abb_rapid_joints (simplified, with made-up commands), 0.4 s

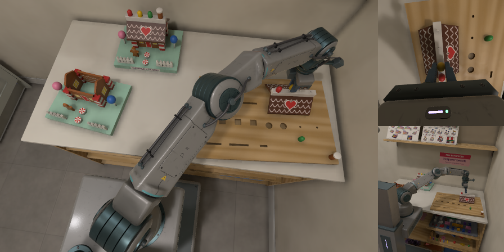R joints 26 69 -45 42 37 71 32, 598 -495 131, 1 -17 -99, -100 -8 0, 20. Torso joints 524. Base. Camera 144 -149 797, 34 5 -94, 13 -99 0
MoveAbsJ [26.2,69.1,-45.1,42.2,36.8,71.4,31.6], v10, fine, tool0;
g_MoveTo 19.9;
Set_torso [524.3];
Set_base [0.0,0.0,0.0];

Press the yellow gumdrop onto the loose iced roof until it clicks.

MoveAbsJ [26.1,69.6,-44.9,42.2,36.8,70.5,31.5], v20, fine, tool0;
g_MoveTo 0.4;
